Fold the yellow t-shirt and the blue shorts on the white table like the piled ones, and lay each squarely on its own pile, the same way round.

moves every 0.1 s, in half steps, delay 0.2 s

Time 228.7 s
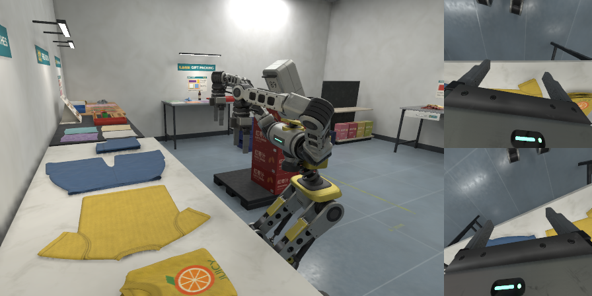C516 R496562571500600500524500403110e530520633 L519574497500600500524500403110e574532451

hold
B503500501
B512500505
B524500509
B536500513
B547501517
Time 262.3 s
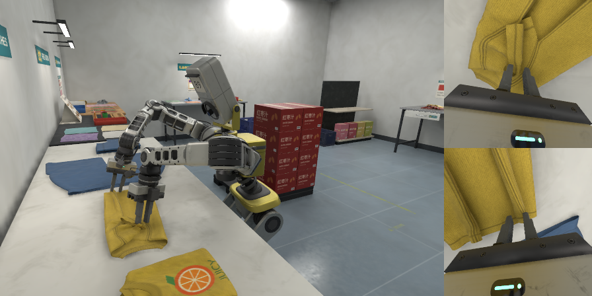C516 R390623499473595488413470461022e414548573 L436621438484597480561526575022e503552408

R521504509507500484500 L518502524511500491500
R521502509507500484500 L518502524510500490500
R521502509507500484500 L518502524510500490500
R519502510506500485500 L515500523511500491500
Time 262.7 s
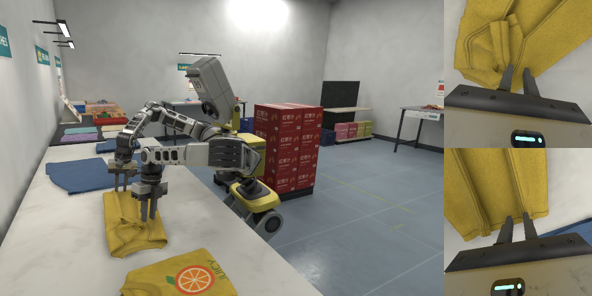C516 R395623501486599494410485460022e413549573 L440622443491599490563513577022e503553408

R517502506507500487500 L514500517511500491500
R515500506506500490500 L513498511509500492500
R514490504503500494500 L510490506
R513476502e508480502 L509480504
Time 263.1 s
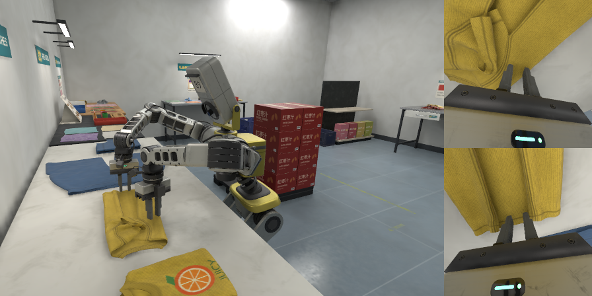C516 R399624503497600499409497459022e413551572 L444622448498600498563503577022e502553408

R513462499e510474501 L507468505
R514454497 L506458503
R513446495 L505450502
R510444494 L504450503e512482505
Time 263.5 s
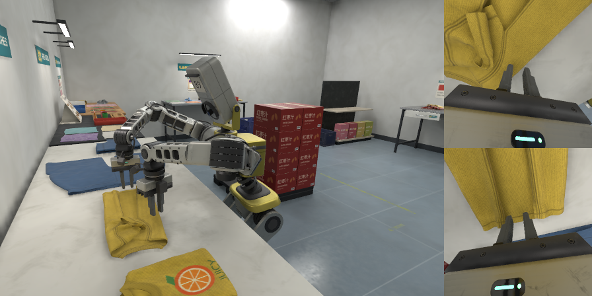C516 R402619503500600500409500459022e414548572 L446618449500600500563500577022e504552408

R507462496 L503468501e507484505
L500490500
hold
hold
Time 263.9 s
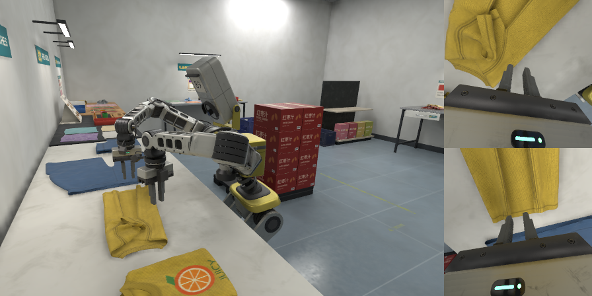C516 R404609502500600500409500459022e416544573 L447609450500600500563500577022e506549409

hold
hold
L489500488500486500508
L478500478500470500500
L474502474500464500500
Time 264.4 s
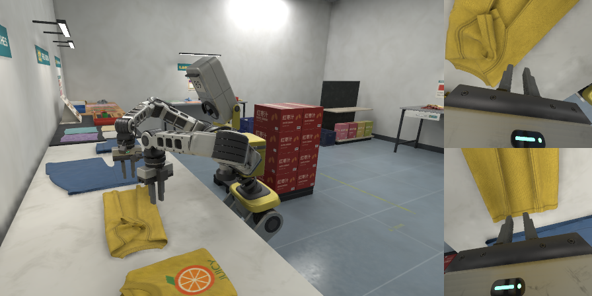C516 R404608502500600500409500459022e416544572 L447608450500600500563500577022e506549409

L472502475500466500500
L473500476500466500500
L476500477500466500500
L478502478500466500500
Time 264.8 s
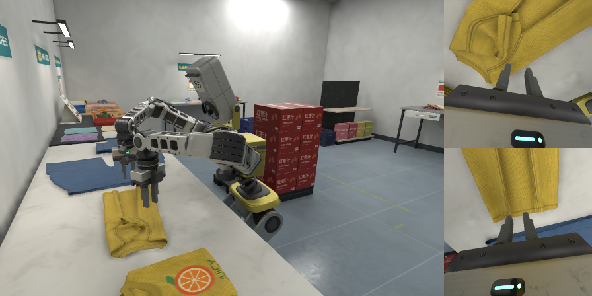C516 R404608502500600500409500459022e416544572 L442609445500600500546500589030e504549409

L478502478498466501500e492492507
L478502481499466503500
L478500481501466502500
L480502481500466500500
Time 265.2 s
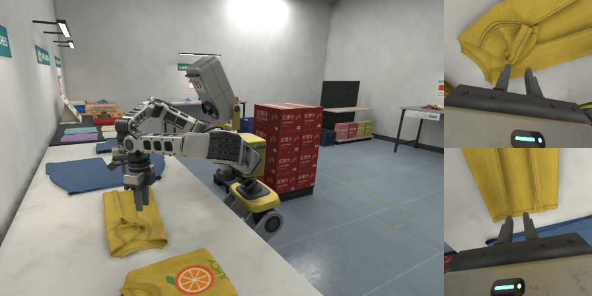C516 R404609502500600500409500459022e416544572 L436609440501600500519500598030e502548410

L483504482500466500500
L484504484500466500500
L485504486500466500500
L483502487498466501500
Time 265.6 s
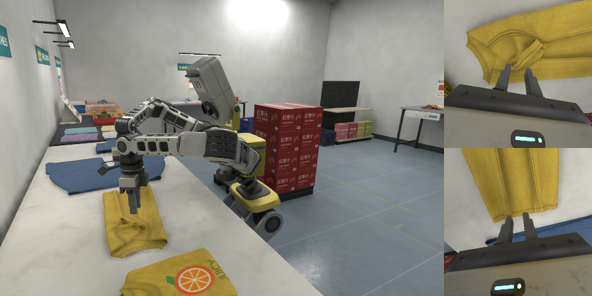C516 R404608502500600500409500459022e416544572 L432609436500600500493500600030e499548411

L486502487498466501500
L489504488500466500500
L490504490500466500500e492492507
L491504492500466500500
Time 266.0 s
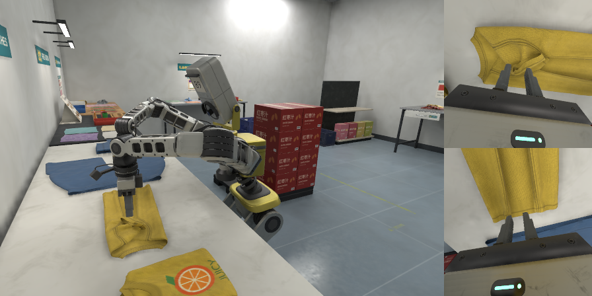C516 R404608502500600500409500459022e416544572 L429610433500600500471500596030e497548412

L490504494500466500500
L492506493500466500500
L494506494500468500500
L495512496500474500500
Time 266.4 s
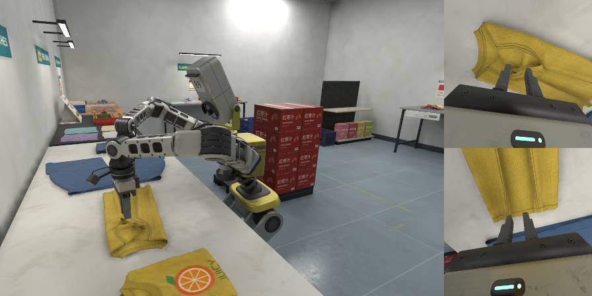C516 R404608502500600500409500459022e416544572 L426611431500600500445500583030e496547413

L496520497500482500500
L496526497500486500500e495524491
L496532497500486500500
L496534497500486500500
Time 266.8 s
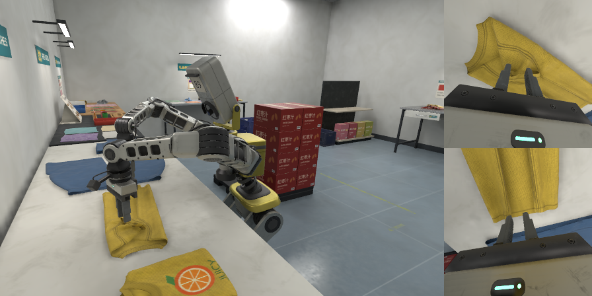C516 R404609502500600500409500459022e416544572 L425614430500600500429500571030e494548414

L496530497499488503500
L499524498498488501500
L500516500500488500500
L503508505
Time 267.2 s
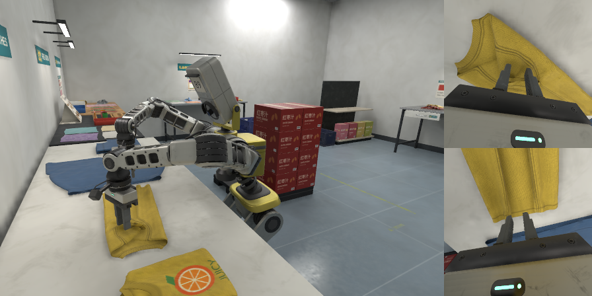C516 R404608502500600500409500459022e416544572 L424620429500600500423500563030e493552412

L509504511
L513502518
L515500523
L519500526
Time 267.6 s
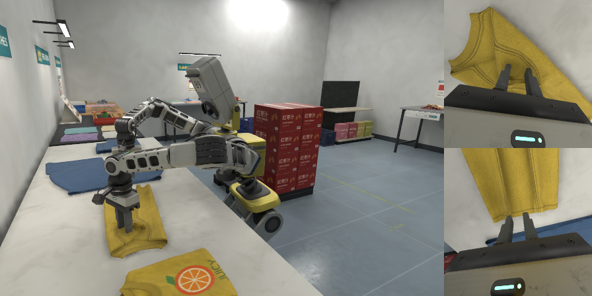C516 R404608502500600500409500459022e416544572 L425623430500600500419500559030e493552412

L520500528
L520500528
L520500528
L520500528
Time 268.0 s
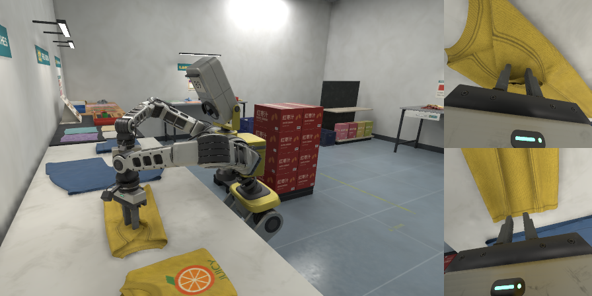C516 R404608502500600500409500459022e416544572 L429623436500600500419500559030e495551411

L519500530
L520500532
L520500532
L518500529
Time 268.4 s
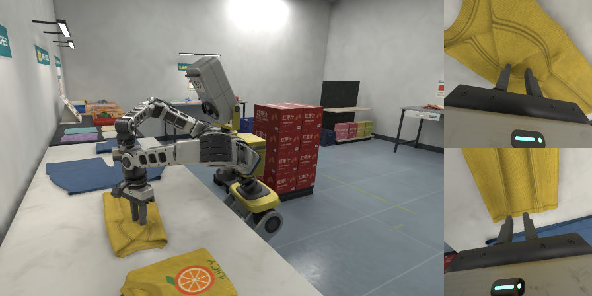C516 R404608502500600500409500459022e416544572 L434623442500600500419500559030e496550411

L516500525e502488503
L515500519
L513498515
L510488510
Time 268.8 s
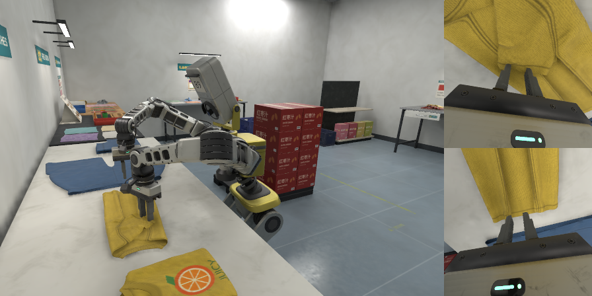C516 R404608502500600500409500459022e416544572 L438623448500600500419500559030e497549412

L508478509
L508468509
L507460508
L505452504
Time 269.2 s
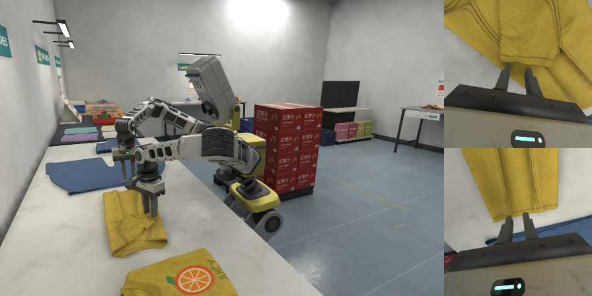C516 R404609502500600500409500459022e416544572 L440620451500600500419500559030e498547412

L503452501
L503470501
L500490500
L500500500
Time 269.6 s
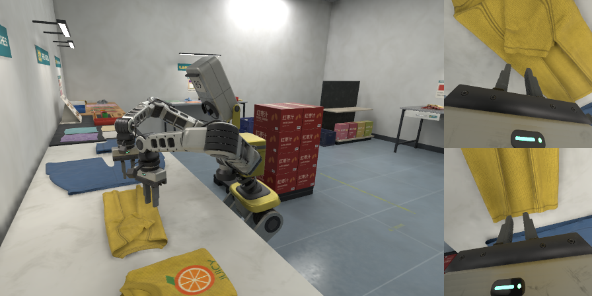C516 R404608502500600500409500459022e416544572 L441612452500600500419500559030e501544413

hold
hold
B500500499
B499500497
B499500494
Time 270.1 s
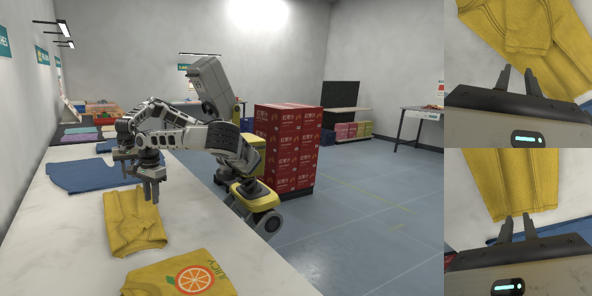C516 R404608502500600500409500459022e416544572 L441610452500600500419500559030e501544413

B499500492
B499500490
B498500488
B498500487
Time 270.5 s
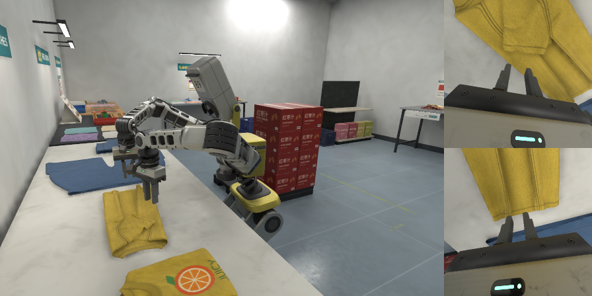C516 R404608503500600500408500460022e417544574 L441610453500600500420500560030e499544413

B497500486
B497500484
B497500483
B498500483
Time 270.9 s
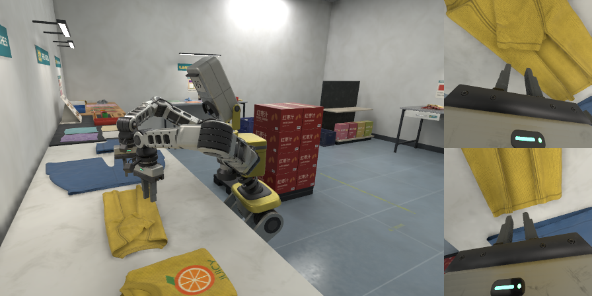C516 R404609508500600500407500464022e419544578 L438610456500600500423500564030e496544414

B498500483
B497500483
B497500484
B497500485
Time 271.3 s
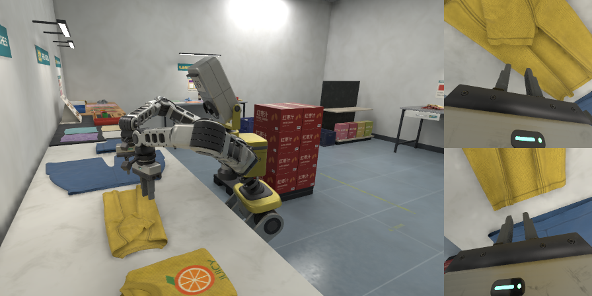C516 R404608514500600500405500469022e423544583 L435610461500600500426500567030e491544416

B498500485
B498500487
B498500489
B499500491
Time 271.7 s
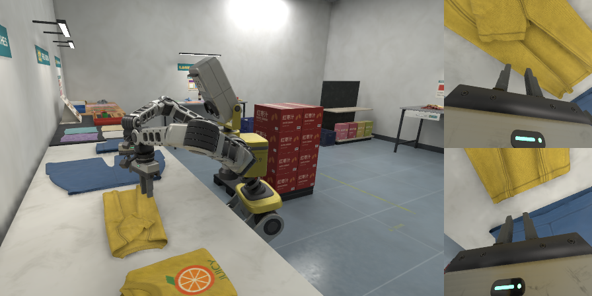C516 R404609519500600500404500473022e427544588 L434610465500600500429500570030e486544417

B499500493
B499500495
hold
hold
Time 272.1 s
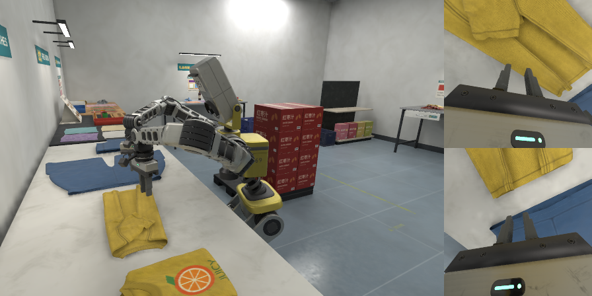C516 R405608523500600500403500476022e429544591 L432610467500600500431500573030e484544418

hold
hold
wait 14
B498500497
B494500487
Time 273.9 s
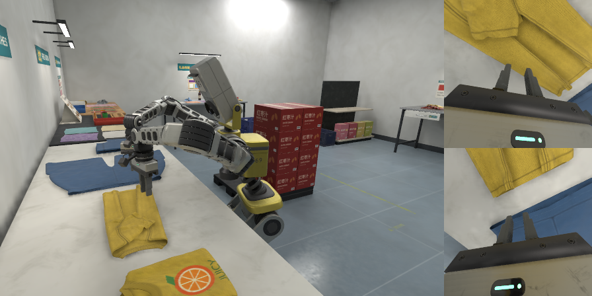C516 R405608524500600500403500477022e429544591 L432610468500600500432500573030e483544419

B487500473
B480501459
L501498502 B474501448
R501500502 L499500503 B469502438
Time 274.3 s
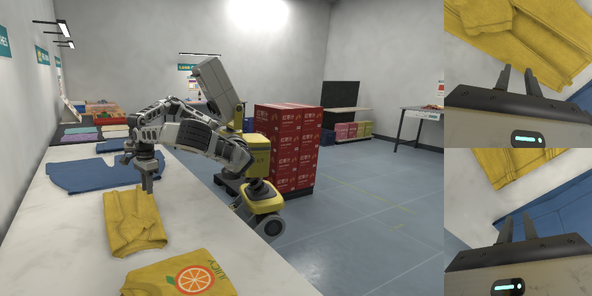C516 R407609529500600500402500481022e434544595 L432610472500600500435500576030e482544421

L499500503 B466502431
R501498502 B464502427
R501498502 B464502425
B464503426
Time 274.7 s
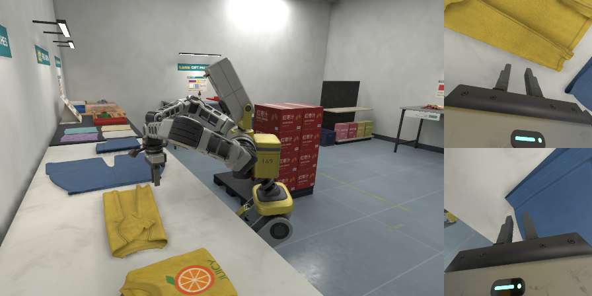C516 R423609553500600500400500501022e459544610 L436610493500600500452500588030e474544431

B466503431
B470502439
R499502498 B475501448
B480501459
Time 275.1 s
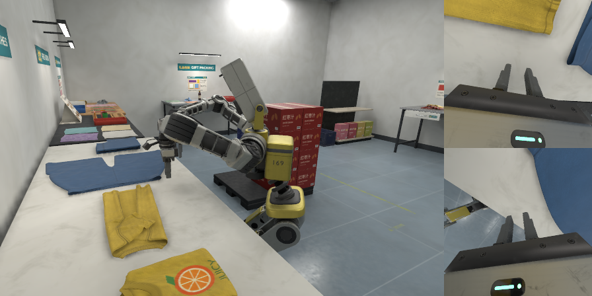C516 R445608575500600500403500523022e493544623 L445610512500600500471500596030e469544444

R499500498 L499500498 B486501472
B494500487
R496500497 B498500501
L499502498 B496500513
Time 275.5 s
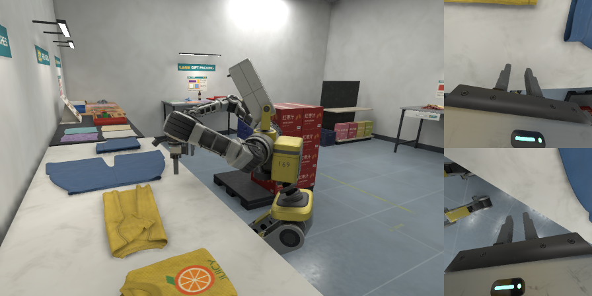C516 R458608583500600500406500533022e514544626 L451610521500600500482500598030e467544452

L501500497 B492500523
B487499534
B483499544
R501500497 L501500497 B480499553
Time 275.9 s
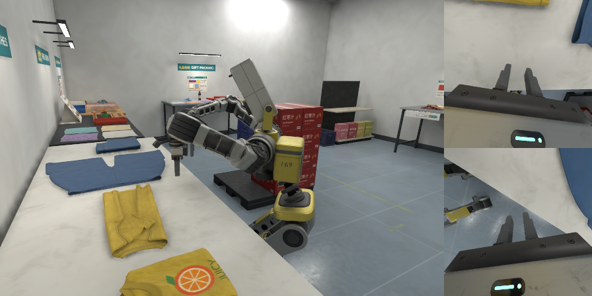C516 R457608579500600500405500530022e513544624 L452610517500600500479500598030e471544448

B477499561
B475498568
B473498573
R500500500 B472498577
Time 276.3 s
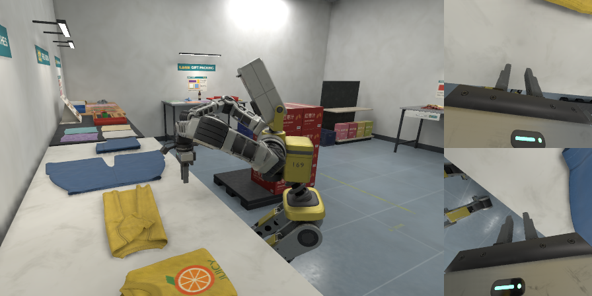C516 R459609557500600500401500512022e507544613 L465610495500600500462500592030e492544433

B471498579
B471498580
B471498579
B472498576
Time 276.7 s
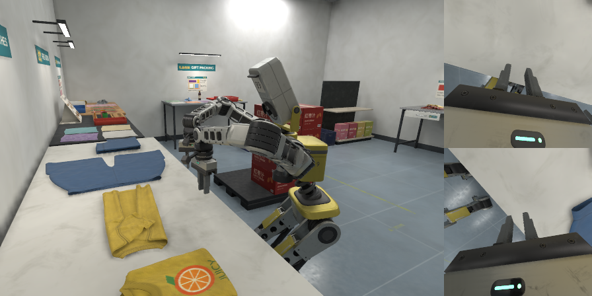C516 R467609530500600500401500489022e500544596 L488610472500600500441500581030e528544418

B473498572
B476498567
B478499560
B481499551
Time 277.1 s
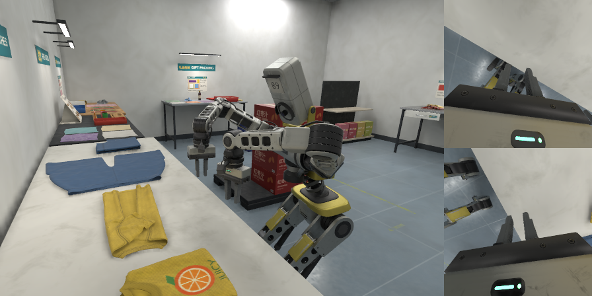C516 R481609507500600500406500467022e498544578 L514610454500600500425500566030e566544411

B485499542
B489500532
R498500501 L498500501 B492500521
B496500510
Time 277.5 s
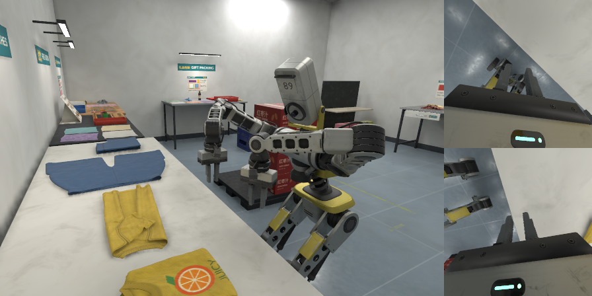C516 R492608494500600500411500454022e499544566 L532610447500600500416500554030e592544411

R497500504 L497500502 B503500503
B514500500
B527500499
R499502498 B538500500
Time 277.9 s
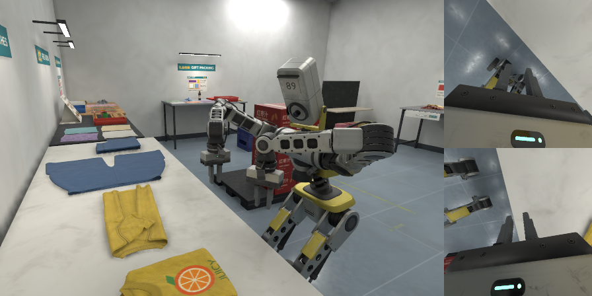C516 R494608492500600500413500451022e499544563 L536610446500600500414500552030e599544412

B548500500
B556500500
B562500500
L500500500 B564500500
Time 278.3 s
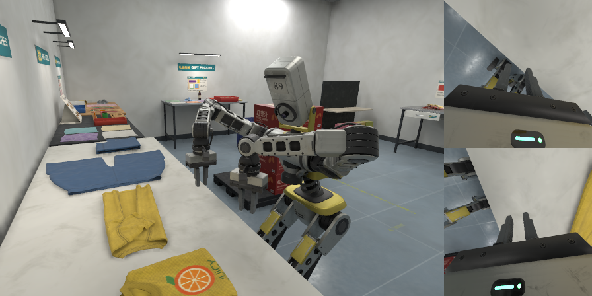C516 R478608484500600500413499451022e486544556 L519610437500600500414500552030e585544405

B564500500
B562500500
B558500500
B551500500
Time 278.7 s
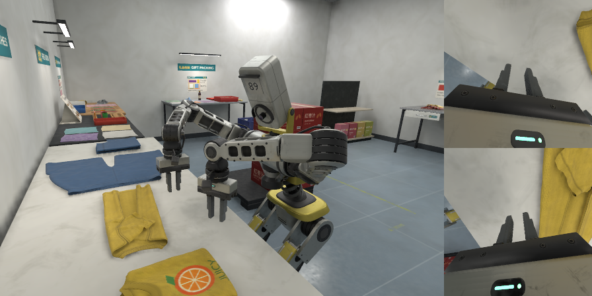C516 R456609472500600500413500451022e461544544 L498610426500600500414500552030e560544393

B542500500
B531500500
B519500500
hold
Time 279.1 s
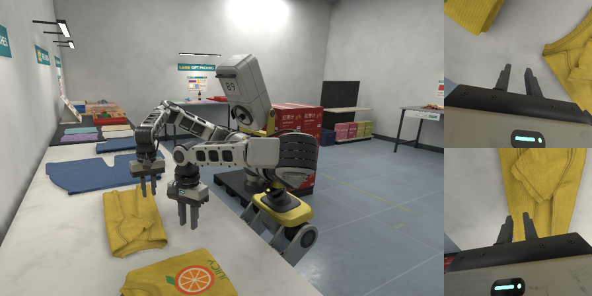C516 R434609461500600500413500451022e441544533 L476610415500600500414500552030e540544382

hold
B500500500
B496500500
B484500500
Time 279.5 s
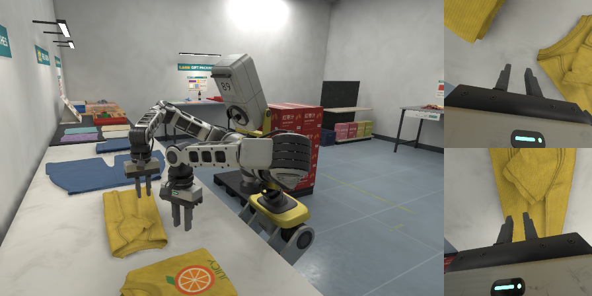C516 R432609460500600500413500451022e437544531 L473610414500600500414500552030e536544380

B467500500
B454500500
B448500500
B449500500
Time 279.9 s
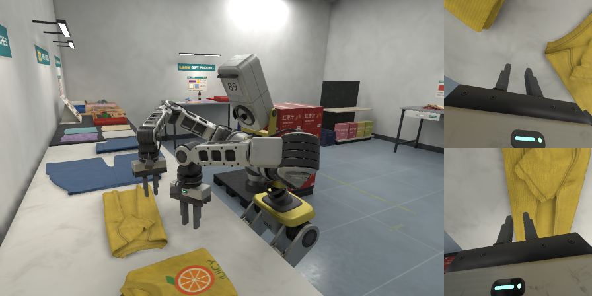C516 R440609464500600500413500451022e443544534 L481610418500600500414500552030e542544383

B457500500
B471500500
B488500499
B499500492
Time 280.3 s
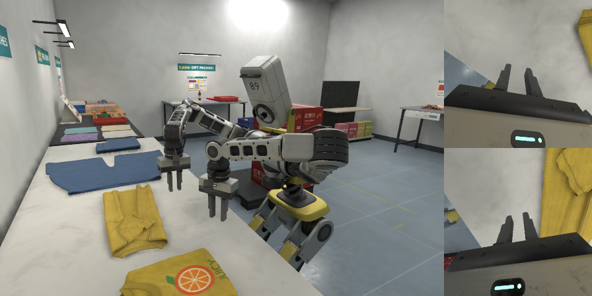C516 R459608474499600500413499451022e462544544 L500609427500600500414500552030e561544393

B503500478
B502500463
R499500503 L499500503 B500500449
R499500503 B499500439
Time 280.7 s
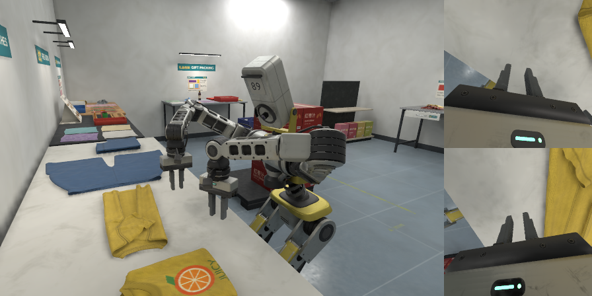C516 R458609477500600500411500454022e466544548 L498610430500600500416500554030e560544394

B499500432
L498500501 B500500428
B500500428
B500500432
